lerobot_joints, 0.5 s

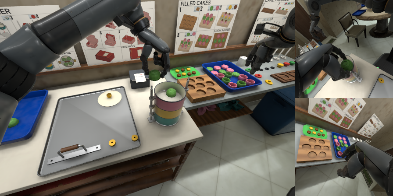R joints 67 114 -56 97 -91 70 -142, 522 -472 261, 0 -1 -100, 86 -51 0, 42, tips 17 18 124, 26 76 125, 6 76 125, -13 40 67. L joints 95 33 -57 75 126 -88 -34, 512 -84 272, -19 8 -98, 28 96 2, 23, tips 16 -19 123, 26 -73 125, 6 -44 68, -13 -41 61. Torso joints 572. Base. Head -7 43. Camera 132 -10 511, 72 -9 -69, -12 -99 0
{"right_j1.pos": 67.2, "right_j2.pos": 113.6, "right_j3.pos": -56.1, "right_j4.pos": 97.2, "right_j5.pos": -91.0, "right_j6.pos": 69.6, "right_j7.pos": -142.4, "right_grip.pos": 44, "right_thumb_x.pos": 16.8, "right_thumb_y.pos": 17.6, "right_thumb_z.pos": 123.5, "right_index_x.pos": 26.2, "right_index_y.pos": 76.0, "right_index_z.pos": 124.8, "right_middle_x.pos": 5.6, "right_middle_y.pos": 76.1, "right_middle_z.pos": 124.6, "right_ring_x.pos": -13.1, "right_ring_y.pos": 40.4, "right_ring_z.pos": 66.7, "left_j1.pos": 95.3, "left_j2.pos": 33.0, "left_j3.pos": -56.6, "left_j4.pos": 74.9, "left_j5.pos": 126.1, "left_j6.pos": -88.2, "left_j7.pos": -33.8, "left_grip.pos": 24, "left_thumb_x.pos": 16.4, "left_thumb_y.pos": -19.0, "left_thumb_z.pos": 123.0, "left_index_x.pos": 25.9, "left_index_y.pos": -73.4, "left_index_z.pos": 124.8, "left_middle_x.pos": 5.6, "left_middle_y.pos": -44.3, "left_middle_z.pos": 68.1, "left_ring_x.pos": -13.3, "left_ring_y.pos": -41.4, "left_ring_z.pos": 60.9, "t1.pos": 571.8, "forward.pos": 0.0, "left.pos": 0.0, "turn_left.pos": 0.0, "pan.pos": -7.0, "tilt.pos": 43.5}

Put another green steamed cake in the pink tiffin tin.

{"right_j1.pos": 67.3, "right_j2.pos": 113.6, "right_j3.pos": -56.0, "right_j4.pos": 97.1, "right_j5.pos": -90.8, "right_j6.pos": 69.8, "right_j7.pos": -142.5, "right_grip.pos": 43, "right_thumb_x.pos": 16.9, "right_thumb_y.pos": 17.4, "right_thumb_z.pos": 123.5, "right_index_x.pos": 26.1, "right_index_y.pos": 75.9, "right_index_z.pos": 124.4, "right_middle_x.pos": 5.6, "right_middle_y.pos": 76.1, "right_middle_z.pos": 124.2, "right_ring_x.pos": -13.1, "right_ring_y.pos": 40.4, "right_ring_z.pos": 67.1, "left_j1.pos": 92.7, "left_j2.pos": 22.3, "left_j3.pos": -60.6, "left_j4.pos": 69.8, "left_j5.pos": 122.6, "left_j6.pos": -85.1, "left_j7.pos": -42.2, "left_grip.pos": 9, "left_thumb_x.pos": 17.0, "left_thumb_y.pos": -22.9, "left_thumb_z.pos": 122.6, "left_index_x.pos": 26.0, "left_index_y.pos": -69.3, "left_index_z.pos": 124.2, "left_middle_x.pos": 5.6, "left_middle_y.pos": -44.3, "left_middle_z.pos": 68.0, "left_ring_x.pos": -13.2, "left_ring_y.pos": -41.4, "left_ring_z.pos": 60.8, "t1.pos": 569.9, "forward.pos": 0.0, "left.pos": 0.0, "turn_left.pos": 0.0, "pan.pos": -7.0, "tilt.pos": 43.5}
